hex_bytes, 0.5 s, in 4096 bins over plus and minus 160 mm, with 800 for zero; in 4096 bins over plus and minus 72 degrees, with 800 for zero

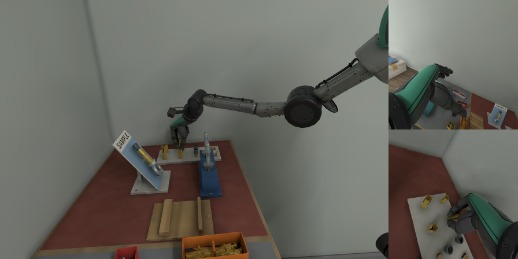R -81 364 866, -1 100 0, -66 0 75, 6, tips 15 35 124, 23 53 125, 6 60 125, -10 40 60, -21 40 54. L 128 -171 146, -53 60 59, 78 8 62, 96, tips 15 12 123, 21 -106 124, 4 -106 125, -13 -107 122, -28 -104 102. Base. Camera 398, -2 33 94, 100 7 0

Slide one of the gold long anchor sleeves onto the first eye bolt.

81877A4B376F8257FFFFF8008008008008008008047F17FF8038157D87F380C7E3800800800800800800000800800800800800800800800800800800800800800800800800800
